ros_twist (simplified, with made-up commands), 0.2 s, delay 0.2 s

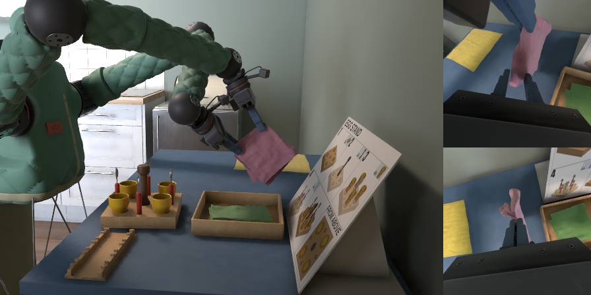R 846 -65 211, 50 6 -86, 12 -99 0, 3. L 776 -81 151, 58 57 -58, 42 -82 -39, 31. Base. Camera 993 -1277 419, -21 95 -22, 98 22 2

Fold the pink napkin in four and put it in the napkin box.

right_twist: {linear: {x: -0.002, y: 0.001, z: 0.002}, angular: {x: 0.00, y: 0.00, z: 0.00}}
right_gripper: {position: 0.000}
left_twist: {linear: {x: -0.001, y: 0.002, z: 0.002}, angular: {x: 0.03, y: -0.01, z: 0.03}}
left_gripper: {position: 0.031}
cmd_vel: {linear: {x: 0.000, y: 0.000}, angular: {z: 0.00}}
